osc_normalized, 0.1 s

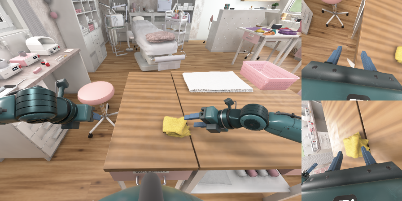R 449 -176 884, 48 58 -66, -2 -74 -67, 57. L 419 234 940, 57 -1 -82, 0 -100 2, 60. Base. Head 0 40. Camera 114 0 1282, 77 0 -64, 0 -100 0

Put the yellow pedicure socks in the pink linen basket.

[0.004, 0.022, 0.014, -0.087, 0.000, -0.023, -0.68, 0.000, 0.000, 0.000, 0.000, 0.000, 0.000, -0.08, 0.000, 0.000, 0.000, 0.000, 0.000]
